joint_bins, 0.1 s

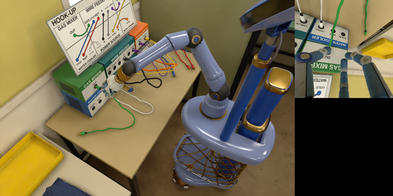R joints 3 29 51 94 -57 42 -10, 592 306 1059, 59 18 -79, 3 97 25, 28, tips 0 -43 147, 10 6 146, -10 6 147. Torso joints 501. Base. Camera -32 830 1911, 36 -53 -76, -85 -52 -4

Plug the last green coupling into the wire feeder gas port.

128 128 128 128 128 128 128 52 128 128 128 128 128 128 128 128 128 128 128 145 128
